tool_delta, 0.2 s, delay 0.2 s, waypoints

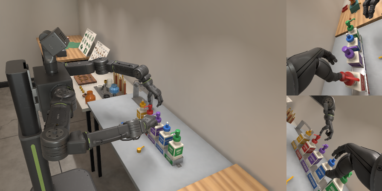R 57 626 885, 27 85 45, 45 -53 72, 45, tips 13 11 105, 20 69 105, 5 68 106, -8 34 55, -18 33 50. L 88 620 1110, 0 100 0, -91 0 41, 34, tips 12 -17 104, 20 -63 105, 6 -63 106, -8 -34 55, -18 -33 50. Base. Camera 829, 2 45 89, 100 -4 0

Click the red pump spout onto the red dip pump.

R499499500500500500501t500500500r500501499l500500500 L500500514499501499502t500501500i500499500m500501500l500500500 B500500500
